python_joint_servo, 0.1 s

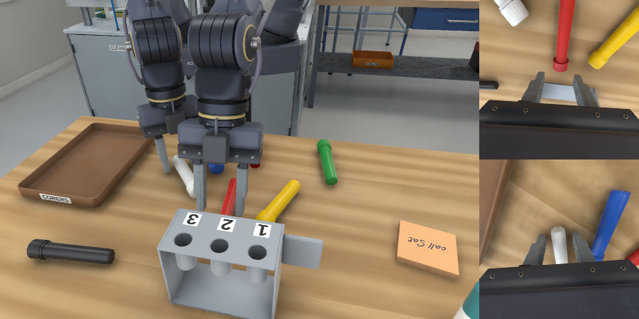R joints -25 65 -15 78 -7 37 -7, 565 -29 16, 11 7 -99, -50 87 0, 42. L joints -12 75 -5 42 -21 51 15, 725 74 58, 30 -3 -95, 9 100 0, 46. Torso joints 533. Camera 1077 134 389, -81 -7 -58, -7 100 -2
right.servo_j([-0.429, 1.132, -0.260, 1.363, -0.114, 0.642, -0.129])
right.gripper.move(0.042)
left.servo_j([-0.210, 1.311, -0.079, 0.725, -0.371, 0.893, 0.263])
left.gripper.move(0.046)
torso.move(0.533)

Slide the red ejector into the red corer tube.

right.servo_j([-0.429, 1.133, -0.259, 1.362, -0.114, 0.643, -0.130])
left.servo_j([-0.208, 1.317, -0.080, 0.727, -0.371, 0.883, 0.266])
